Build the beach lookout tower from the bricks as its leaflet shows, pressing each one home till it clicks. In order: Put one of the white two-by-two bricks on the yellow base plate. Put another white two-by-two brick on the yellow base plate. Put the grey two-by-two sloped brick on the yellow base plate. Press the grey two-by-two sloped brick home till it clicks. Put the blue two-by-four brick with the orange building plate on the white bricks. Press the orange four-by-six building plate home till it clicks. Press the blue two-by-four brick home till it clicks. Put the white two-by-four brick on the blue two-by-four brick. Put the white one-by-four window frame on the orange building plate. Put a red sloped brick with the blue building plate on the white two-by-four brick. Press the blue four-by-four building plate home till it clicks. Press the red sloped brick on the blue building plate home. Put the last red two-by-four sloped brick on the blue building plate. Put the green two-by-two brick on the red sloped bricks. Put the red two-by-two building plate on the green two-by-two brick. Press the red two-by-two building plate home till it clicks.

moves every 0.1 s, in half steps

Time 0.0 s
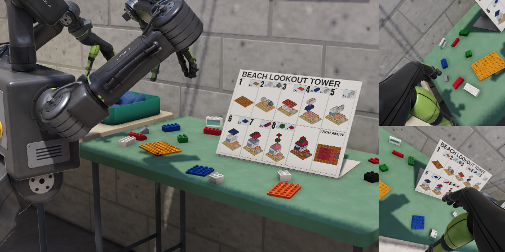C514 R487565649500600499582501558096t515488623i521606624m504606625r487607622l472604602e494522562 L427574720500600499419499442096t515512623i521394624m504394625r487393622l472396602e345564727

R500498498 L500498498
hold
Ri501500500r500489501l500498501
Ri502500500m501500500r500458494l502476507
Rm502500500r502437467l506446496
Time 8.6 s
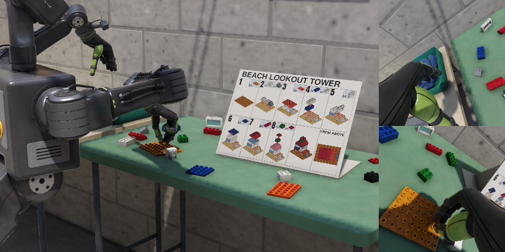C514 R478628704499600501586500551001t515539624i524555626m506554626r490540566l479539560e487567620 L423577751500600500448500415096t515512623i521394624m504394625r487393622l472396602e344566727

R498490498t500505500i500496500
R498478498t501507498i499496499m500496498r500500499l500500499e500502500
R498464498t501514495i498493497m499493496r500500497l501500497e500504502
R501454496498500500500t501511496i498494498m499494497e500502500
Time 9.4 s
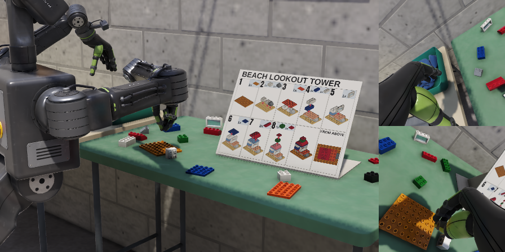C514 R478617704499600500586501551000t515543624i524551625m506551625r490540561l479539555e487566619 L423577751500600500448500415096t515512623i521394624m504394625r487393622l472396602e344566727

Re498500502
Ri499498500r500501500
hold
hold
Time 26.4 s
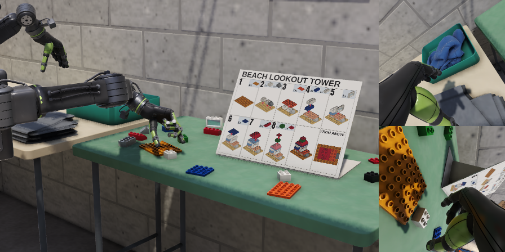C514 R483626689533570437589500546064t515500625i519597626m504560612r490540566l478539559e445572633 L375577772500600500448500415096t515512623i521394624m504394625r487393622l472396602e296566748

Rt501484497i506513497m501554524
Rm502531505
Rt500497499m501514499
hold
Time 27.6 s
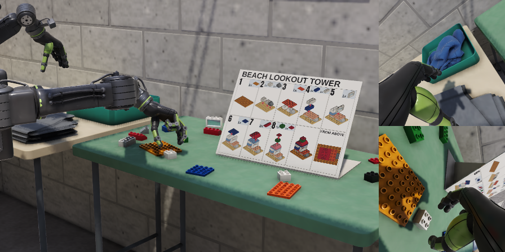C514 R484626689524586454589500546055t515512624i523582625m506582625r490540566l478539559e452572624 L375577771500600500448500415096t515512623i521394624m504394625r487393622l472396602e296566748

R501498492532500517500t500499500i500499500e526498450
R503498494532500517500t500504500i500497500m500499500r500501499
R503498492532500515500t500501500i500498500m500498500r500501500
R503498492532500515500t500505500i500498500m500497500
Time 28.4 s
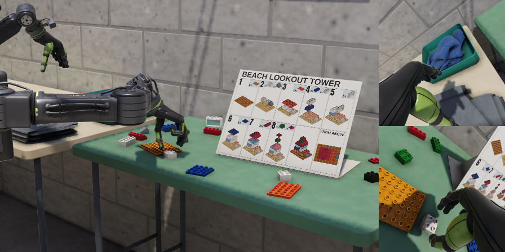C514 R484628688501600497589500546050t515514624i524579625m506579625r490541566l478539559e461576601 L375577771500600500448500415096t515512623i521394624m504394625r487393622l472396602e296567748

R500500498511500506500
hold
hold
hold
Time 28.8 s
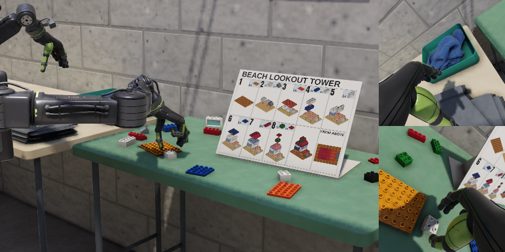C514 R484628689500600500589500546050t515514624i523579625m506579625r490541566l478539559e461578599 L375577772500600500448500415096t515512623i521394624m504394625r487393622l472396602e296567748

R496512499500498500500t500503500i500497500m500497500
R496526501502496498500t500505500i500498500m500498500
R496530499502496498500t500503500i500498500m500498500
R500526498t500507500i500497500m500497500r500500499e500506502
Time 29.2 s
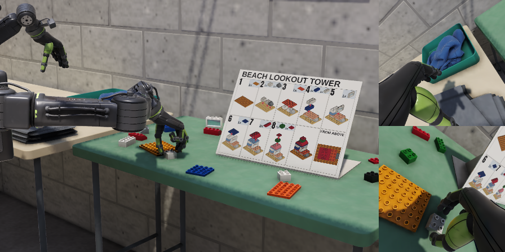C514 R483633689500600501588500548044t515518624i523577625m506577625r490541566l478539559e461580599 L375577772500600500448500415096t515512623i521394624m504394625r487393622l472396602e296567748

R500516498t500501500i501500500m500499500r500499500e499502504
Rt500499500i501500500
Rt500497500i500501500
Rt500504500i500495500m500495500
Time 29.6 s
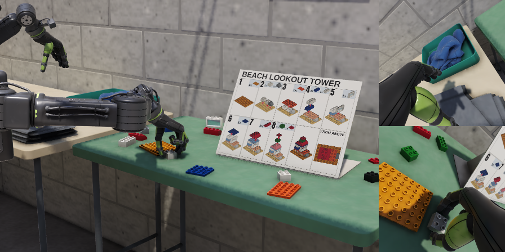C514 R483635689500600500588499548042t515518624i524576625m506576625r490540566l478539559e461580599 L375577772500600500448500415096t515512623i521394624m504394625r487393622l472396602e296567748

Rm500495500
Rt500505500i500495500m500495500
Rt500504500i500495500m500495500
Rt500504500i500495500m500495500
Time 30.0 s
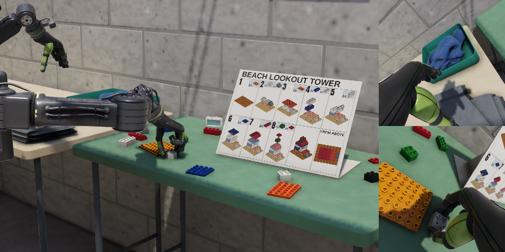C514 R483635689500600500588500548030t515524625i524569625m506569625r490540566l478539559e461580599 L375577772500600500448500415096t515512623i521394624m504394625r487393622l472396602e296567748

Rt500504500i500495500m500495500
Rt500503499i500499499m500499499
Rt501511497i499496499m500496498r500501498l501500499
Rt501518495i499493498m500493497r500500497l501500497
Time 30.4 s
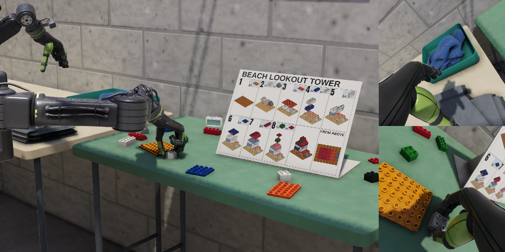C514 R483635689500600500588500548028t515525624i524568625m506568625r490540565l479539559e461580599 L375577772500600500448500415096t515512623i521394624m504394625r487393622l472396602e296567748

Rt501519495i499491498m499492497r500500497
Rm499491497r500500497l501500497
Rr500500497
Rr500500497l500500498
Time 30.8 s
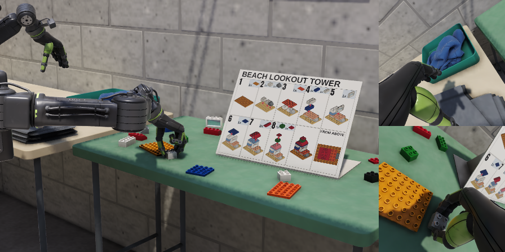C514 R483635689500600500588500548027t515526624i524568625m506568625r490540561l479539555e461580599 L375577772500600500448500415096t515512623i521394624m504394625r487393622l472396602e296567748

Rt502518495r500500497l500500498
hold
R498496498r500501498l500501498
R497482504
R494466513500498500500
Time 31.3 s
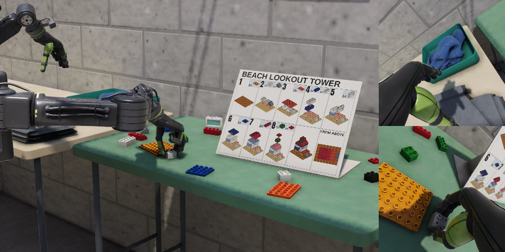C514 R483633690500600500588499548027t515526624i524568625m506568625r491541558l479540552e461580600 L375577772500600500448500415096t515512623i521394624m504394625r487393622l472396602e296567748

R481462541500494500500r499501499l500501499
R471468566500492500500
R471486564500494500500
R480502547r500501499l500501499
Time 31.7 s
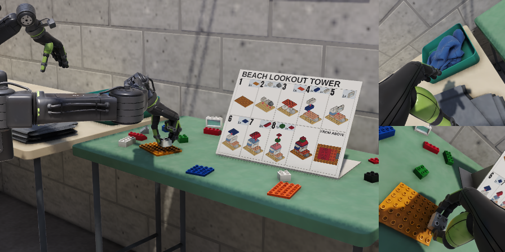C514 R478628701500600500585500552027t515526624i524568625m506568625r490541557l478541552e458578610 L375577772500600500448500415096t515512623i521394624m504394625r487393622l472396602e296567748

R490506523500498500500
hold
hold
hold
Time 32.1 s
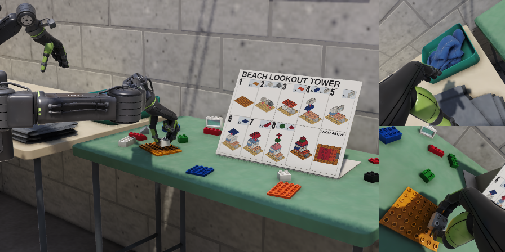C514 R477629705500600500585500553027t515526624i524568625m506568625r490542556l478542551e457578614 L375577771500600500448500415096t515512623i521394624m504394625r487393622l472396602e296567748

R502510500
R504520503500500498500e497504506
R502516500
hold
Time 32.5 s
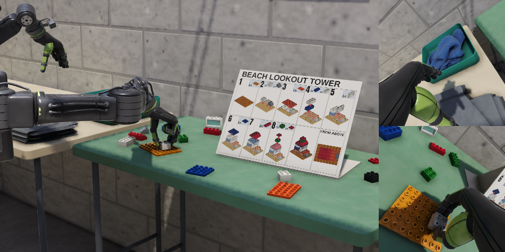C514 R478632705501600500585499553027t515526624i524568625m506568625r490542556l478542551e457579614 L375577772500600500448500415096t515512623i521394624m504394625r487393622l472396602e296567748

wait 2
R500498498
hold
R502500498
R500500498
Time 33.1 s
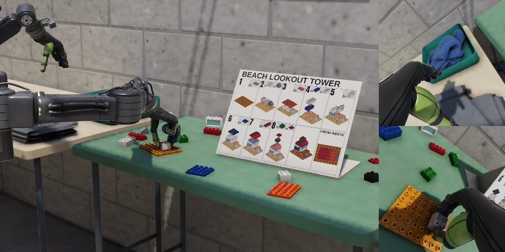C514 R478632705501600500585499553027t515526624i524568625m506568625r490542556l478542551e457579614 L375577772500600500448500415096t515512623i521394624m504394625r487393622l472396602e296567748

R499500496
R501500496
R503500494
R504500499
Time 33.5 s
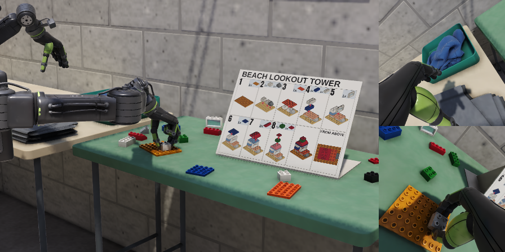C514 R478632705501600500585499553027t515526624i524568625m506568625r490542556l478542551e457579614 L375577772500600500448500415096t515512623i521394624m504394625r487393622l472396602e296567748

hold
R498502502
R496502501
R496504497
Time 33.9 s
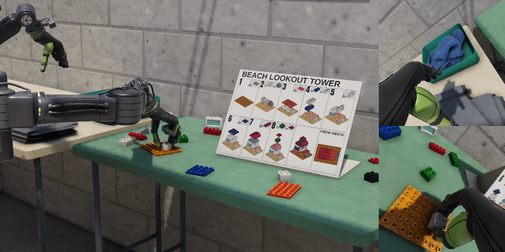C514 R478632705501600500585499553026t515526624i524567625m506567625r490542556l478542551e456579615 L375577772500600500448500415096t515512623i521394624m504394625r487393622l472396602e296567748

Ri498490497m500491497r500501499
R499504496
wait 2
R499504496t503527491i499486496m500487495r500500501
R499506496t504534486i498482494m499483493
R497508495
R497512495t504534486m499483493r499500500
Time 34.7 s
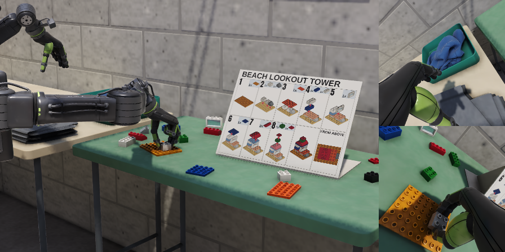C514 R478633705501600500585499553025t515527624i523567625m506567625r490543556l478542551e456580614 L375577772500600500448500415096t515512623i521394624m504394625r487393622l472396602e296567748

R497514493i498481494
R497518493
R497522493
R497522493
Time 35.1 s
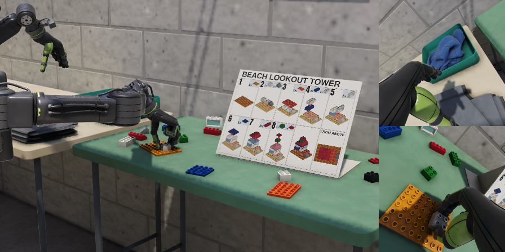C514 R478633705502600501585498553025t515527624i524567625m506567625r489543556l478542551e457580614 L375577772500600500448500415096t515512623i521394624m504394625r487393622l472396602e296567748

R495524493
R495528491
R495530491
hold
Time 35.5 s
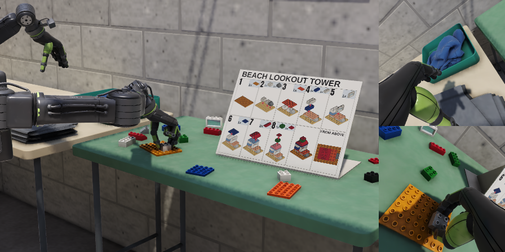C514 R478634705502600502585497553025t515528624i524568625m506568625r489543556l478542551e457581614 L375577771500600500448500415096t515512623i521394624m504394625r487393622l472396602e296567748

hold
R499516496
R498504498
R498502498
R499502496
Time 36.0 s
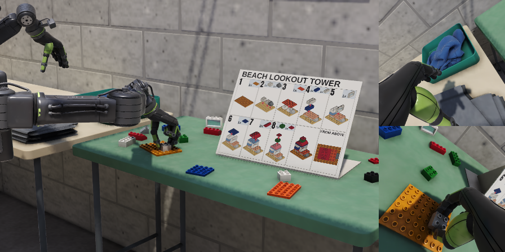C514 R478633705501600500585499553025t515527624i524567625m506568625r489543556l478542551e456580614 L375577772500600500448500415096t515512623i521394624m504394625r487393622l472396602e296567748

R499502496
hold
Rt503527490i498486496m499487495
Rt501509498i499495499m500495499
Rt500499500i500501500m500501500
Rt500497500i500503500m500503500
Rt500496500i500505500m500505500
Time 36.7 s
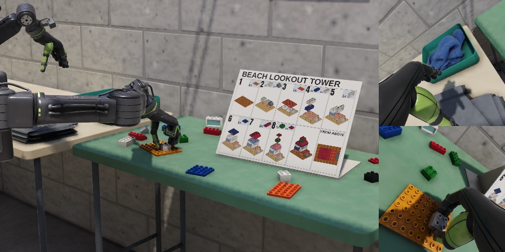C514 R478633705501600500585499553030t515525624i524570625m506570625r489543556l478542551e457580614 L375577772500600500448500415096t515512623i521394624m504394625r487393622l472396602e296567748

Rt500492500i500507500m500507500r500500502l500498503
Rt500494500m500505500r500498506l500499503
Rt500497500i500505500r500499504l501498505
R500496498t500496500i500505500m500505500l501499503
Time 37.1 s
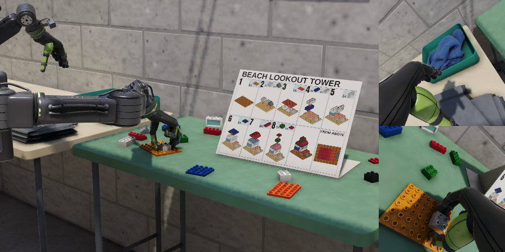C514 R478634705501600500585499553043t515518624i524577625m506576625r490541561l478540554e456581614 L375577772500600500448500415096t515512623i521394624m504394625r487393622l472396602e296567748

R500480498i500503500m500506500r500500502
R501464492i500501500m500504500l500500502
R508452465500498500500m500500501r500500502
R515450434500496500500m500498500r500500502l500500502e524470437
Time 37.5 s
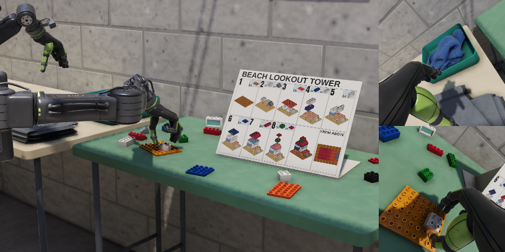C514 R479628702501600500585499553050t515515624i524579625m506581625r490541563l478540557e458578611 L375577772500600500448500415096t515512623i521394624m504394625r487393622l472396602e296567748

R521460408500494500500r500500502e527476409
R525476395500490500500l501500501e523492394
R528488393500486500500r500499501l501500501e516496391
R526494391500482502500e507500384
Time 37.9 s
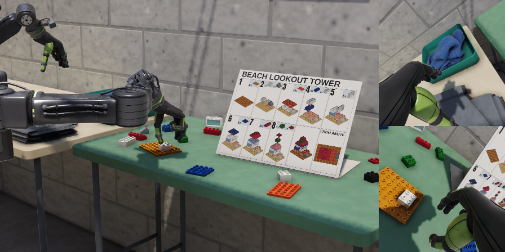C514 R484622681501600500581499559049t515515624i524579625m506579625r490541565l479540559e463575589 L375577771500600500448500415096t515512623i521394624m504394625r487393622l472396602e296567748

R526494393500478502500r500499501e498500386
R526494393500478500500e489502391
R526496393500478500500e481500392
R526494391500476500500e474494397
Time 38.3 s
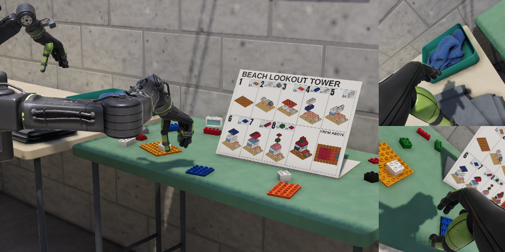C514 R490621658501600500570499571049t515515624i524579625m506579625r490540566l479540559e461575564 L375577771500600500448500415096t515512623i521394624m504394625r487393622l472396602e296567748

R526494391500476500500
R526494391500478500500
R526496393498478500500
R528494393498476500500
